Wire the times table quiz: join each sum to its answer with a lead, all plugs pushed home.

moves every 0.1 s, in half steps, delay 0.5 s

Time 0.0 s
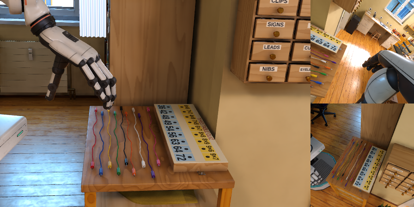C520 R452585488499600500599501490136t521485675i530648677m506649678r482650673l460647646e337508547

hold
Ri499500500m500498500
Ri497500500m500473498r500485502l500497502
Ri494500500m501437479r501441491l502469509
Ri493500499m502422446r502416458l509424494
Rm503444439r503429424l511413454
Rm502477456r501467433l506445432
R500500500m501495483r501494465l502484452
Rm500498491r501500492l499503479
Ri499501500m500500494r501500498l501501494
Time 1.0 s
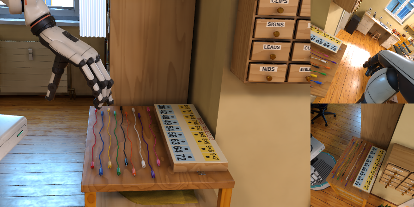C520 R452585488499600500599501490119t521485675i525648677m506601667r483609671l461627654e337508547

R498500512t500506501i499496500m500500495l501501495
R493500530t500511501i500490500
R490500552t500513501i500488500
R487500568t500513500i500489500
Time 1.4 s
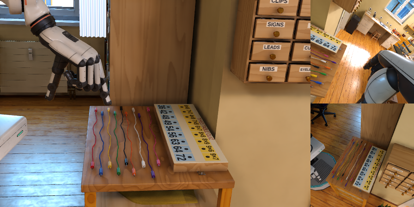C520 R452585488499600500599501490097t521484675i522643678m509562611r485557596l469554590e337508547

R487502570t500512500i500488500
R490500556t500513500i500488500
R493500534t500513500i500489500
R498500512t500512500i500488495
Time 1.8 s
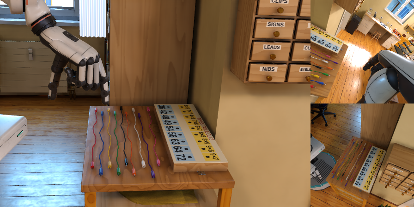C520 R451585492499600500599501490084t522493676i521635678m509562606r486557594l470555585e335508548

R500500502t500510499i500488489
Rt500509494i501488482
Rt500510486i502489483
Rt500509484i502490490
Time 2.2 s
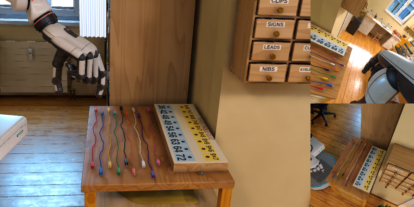C520 R449585506500600499599500490061t522509677i521620678m509562606r486557594l470555585e325510551

Rt500503491i502490496
Rt501505491i501490500 B500500501
Rt502510494i501489500 B506503509
Rt502511495i500495500 B517507526
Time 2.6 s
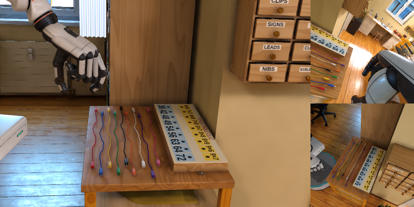C520 R448585506499600500599501490038t522523673i522603663m509562606r486557594l470555585e324511551

Rt502509498i501495499 B527512543
Rt501506500 B534516553
Rt500509500i500497500 B534516553
Rt500501498i501495498m500500499r500501499l500500499 B529514547
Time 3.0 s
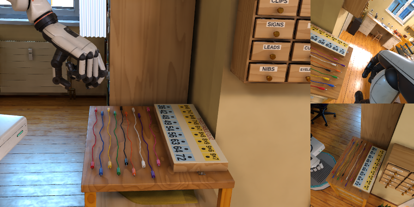C520 R448585507499600500600501490024t522531658i525591657m509561605r486557594l470555585e324511551

Rt500499499i500499500m500501500r500501500l501500500 B519509531
Rt500502500 B508504514
hold
Rt500505499i500496498m500500499r500500499l500500499
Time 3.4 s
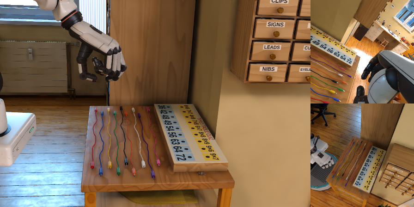C520 R465585527500600500600500504010t524542655i526586656m509561605r486557594l470555585e333511554

Rt501510496i502490495m500500496r500500496l500500496
Rt500501500i500501500m500500501r500499500l499500500
Ri499504502r500500501l500500501
Rm500500503
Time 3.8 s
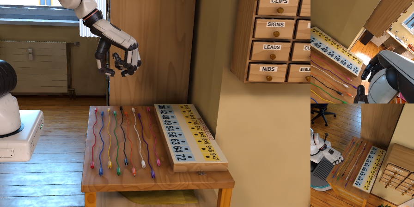C520 R473586540499600499599501511006t524545654i526584656m509562605r486557594l470555585e342511557

hold
hold
R500500500
R500508500e500508500
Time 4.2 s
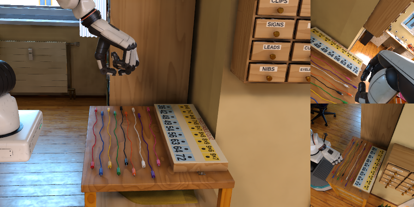C520 R472585540499600500599501511000t525552653i526581654m509562604r486557592l469555583e341511557

R500522500e500522500
R500534500e500536500
R501546498e500542500
R499550498e500542500
R498550499e500542500
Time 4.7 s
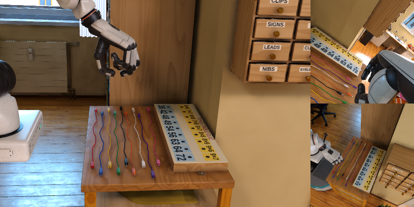C520 R472586540500600500599500511003t524549654i525584656m509562606r486557594l469556584e341511557

R500542500e500542500
R500540500e500542500
R500536500e500540500
R500540500e500540500
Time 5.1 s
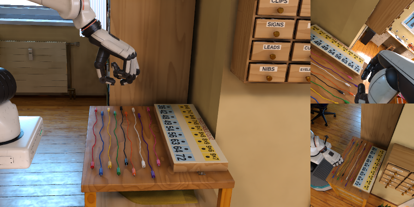C520 R472594540499600500599501511003t524549654i525584656m509562606r486557594l469556584e341517557

R500538500e500540500
R498540499e500542500
R499540498e500542500
R501536498e500542500
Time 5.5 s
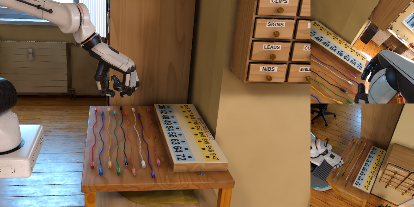C520 R472604540499600500599501511003t524549654i525584656m509562606r486557594l469556584e341526557

R500524500e498538499
R500510500e498522499
hold
hold
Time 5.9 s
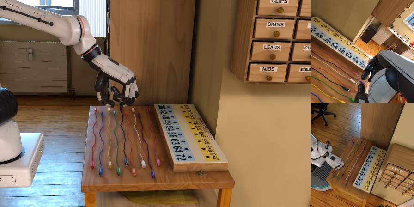C520 R472613540499600500599501511003t524549654i525584656m509562606r486557594l469556584e341535557

hold
hold
R507508496500512500500
R517514492502524501500
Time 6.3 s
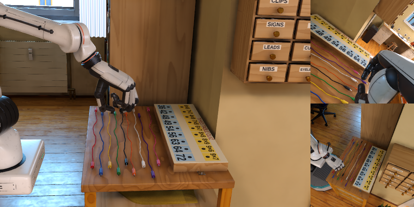C520 R472617540500600500599500511003t524549654i525584656m509562606r486557594l469556584e341543557

R519516492502530501500
R517514492502530499500
R515514491501530498500
R514512493500532500500m499500500
R514510493500534500500
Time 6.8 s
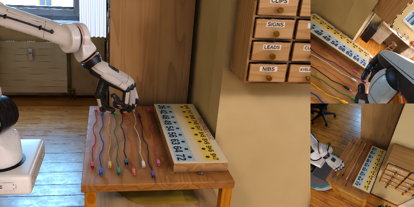C520 R473618539500600500600500507003t524549654i525584656m509562606r486557594l469556584e341543557

R512510493501538498500
R512510495501540498500i501500500
R510510494501540498500
R510510494501540498500
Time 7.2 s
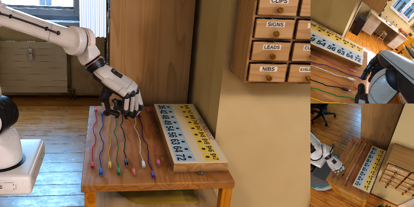C520 R477621538500600502599501485003t524549654i525584656m509562606r486557594l469556584e343542555

R509508496501540498500
R509508496500538500500
R509508496502540501500
R510512494502556499500
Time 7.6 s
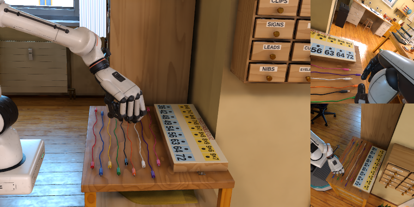C520 R480624537501600504591501458003t524549654i526584656m508562606r486557594l469556584e346541552

R512514493501572496500i499500500m501500500
R514516493501580496500
R516516496501580498500
R516516496501580498500
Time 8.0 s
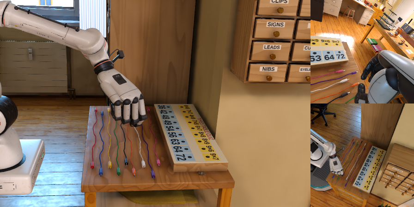C520 R482626535504600504574500433003t524549654i526584656m508562606r486557594l469556584e351540550

R514516495499578498500
R514516495499578498500
R516518496499580498500
R517518496499580498500
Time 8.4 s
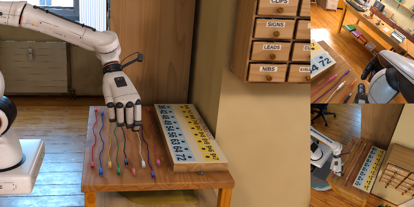C520 R485628534509600503533500405003t524549654i526584656m509562606r486557594l469556584e364539550

R518520494499580498500
R520522493498578499500
R525526492498578499500
R532534490499578498500
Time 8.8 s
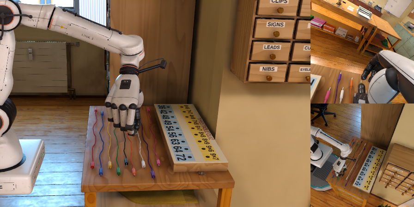C520 R489631532514599495466500406003t524549654i526584656m509562605r486557594l469556584e391542554

R535546486499574498500
R535566484498548499500
R531578485500520500500
R521572489
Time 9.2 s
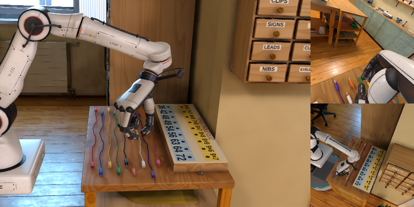C520 R492634531511598486423499436003t524549654i526584656m509562605r486557594l469556584e408549554

R510550494
R502526499
hold
hold
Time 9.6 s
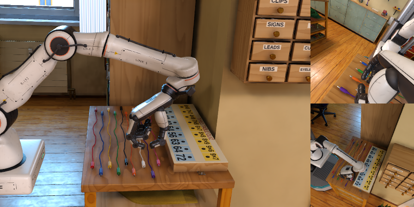C520 R500644528503598478402499482003t524549654i526584656m509562605r486557594l469556584e428563551

hold
hold
hold
hold
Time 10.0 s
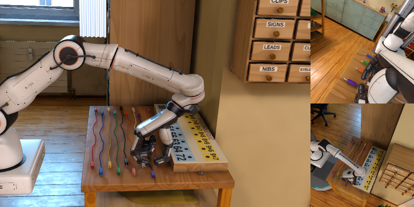C520 R503656527502598478401499484003t524549654i526584656m509562605r486557594l469556584e434569550

hold
R497500495
R497502487
R499506481500502500500
R499512479
R499516481
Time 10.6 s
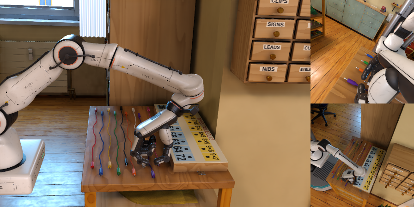C520 R503656527503598479401499484003t524549654i526584656m509562605r486557594l469556584e433568550

R499514487501502498500
R500514494
R499514498500500500500
R498512499
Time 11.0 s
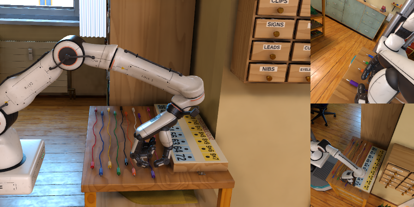C520 R503657524503598479401499485003t524549654i526584656m509562605r486557594l469556584e434569549

R498508499
Rt500505500i500495500
hold
hold
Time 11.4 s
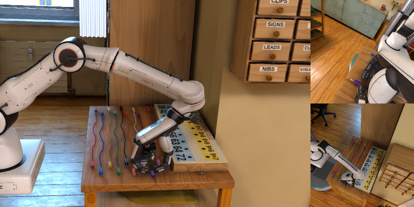C520 R503661521503598479401500486003t524549654i526584656m509562605r486557594l469556584e435570547

Rt500499500i500499500
Rt501502498i501496498m500500498r500500498l501500499
Rt501506497i502493496m500499495r500500496l501501496
Rt501509496i502491495r500500496
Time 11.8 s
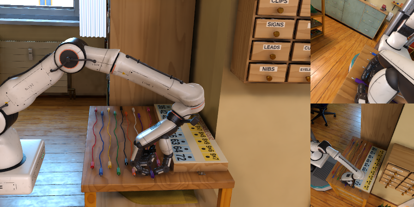C520 R503663521503598479401499485000t524551654i526582657m509562605r486557594l469556584e435570547

Rm500500495r500500496l501501496
Rt501509496i501491496m500500495r500500496l501501497
R498500499r500500496l501501497
Rm500500496r500501496l500501497
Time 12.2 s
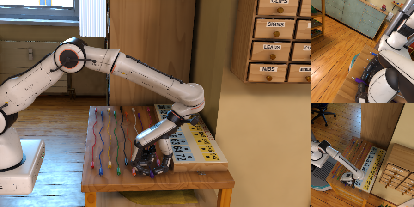C520 R503663521502598479401499485000t525552654i526580656m509562603r486557592l470556583e435570547

Rt501509497m500500496r500501496l500501497
hold
Rm500501496r499501496l500501497
hold
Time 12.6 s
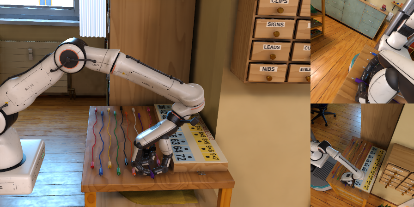C520 R503663521503598479401499485000t525553653i526579656m509561597r486557587l470557579e435570547

hold
R496480499t502511495i502489495m500502498r500502498l500501499
R489462501i502488494
R462458505t502513494r500502499l500500499
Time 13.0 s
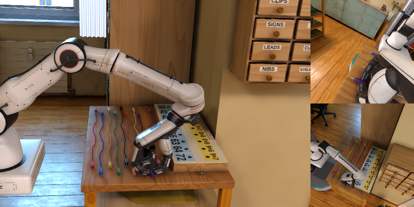C520 R503663521503598479401499485000t525553654i526579656m509561593r486558583l470558575e435570547

R430468507i503488493
R404476510
R394484512
R392490511
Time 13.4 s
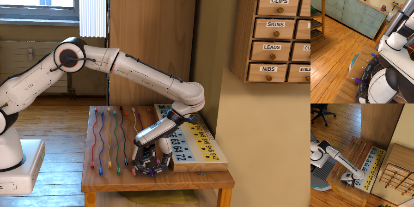C520 R502659521503598479401500485000t525554654i526579656m509564589r486560580l469560573e433568548

R391490513
R393488514
R391488513
R391488513
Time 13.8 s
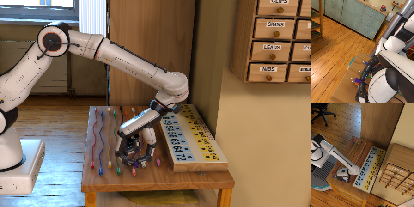C520 R487654523504598479401501485000t525554654i528579656m509564589r486560580l469559572e422558548

R404486512501498504500
R466470518505486505500
R538454522509470504500
R574450523513458507500
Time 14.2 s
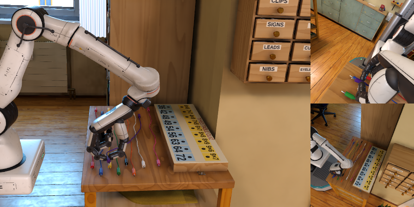C520 R460652526504598479401501484000t525554654i528579656m509564589r486560580l469559572e398544550

R577454520514450510500
R574460517514444508500
R571466514514440508500
R562472514512438509500
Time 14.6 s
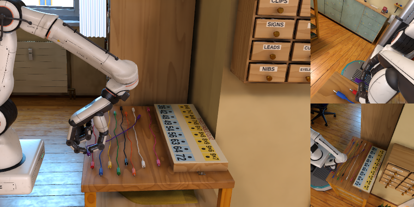C520 R451647529506598482403501476000t525554654i528579656m509564589r486561580l469559572e386541550

R559478513512436511500
R559482513510434511500
R557486513509434513500
R552490514507436514500
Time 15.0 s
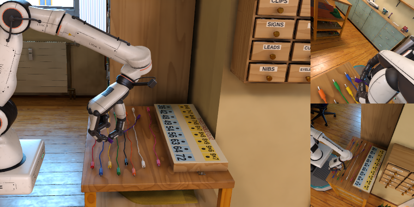C520 R467638534503600495419500441000t525554654i528579656m509564589r486561580l469559572e391542552

R552492514504436516500t503513494i500488494
R550494515502434515500
R548496514500436515500
R545498516498436514500
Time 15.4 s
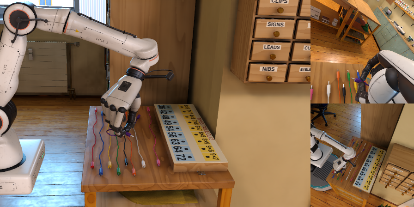C520 R479634537493600503455500410000t525554654i528579656m509564589r486561580l469559572e395543554

R545500516496436514500
R545500518495434513500
R543498519493436513500
R543500519491434512500
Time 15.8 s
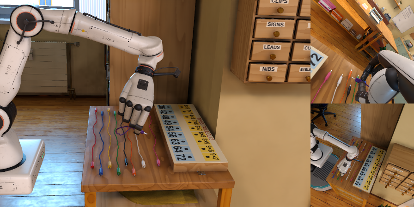C520 R490632540478598499503500400000t525554654i526579656m509564589r486561580l469559572e399545555

R543500517489434510500
R543500519488436507500
R543498519488434507500
R544500520486434505500
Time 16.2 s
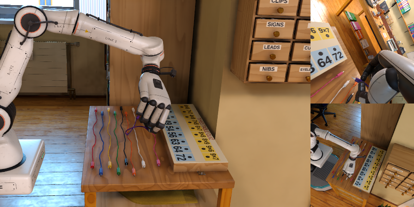C520 R499632543469594483549500413000t525554654i526579656m509564589r486561580l469559572e401546557

R546498520485434502500
R546500520484436500500
R551500519484438498500
R559500521485436496500
